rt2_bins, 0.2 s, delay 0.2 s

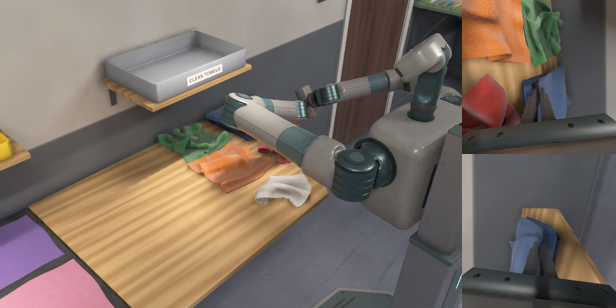R 773 -239 54, 81 11 -58, -57 -8 -82, 7. L 747 -32 54, 80 11 -59, 58 7 81, 8. Base. Camera -446 1063 1015, 64 -53 -56, -63 -77 0

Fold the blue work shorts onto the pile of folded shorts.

0 126 128 127 128 128 128 245 126 128 128 128 128 128 242 128 128 128
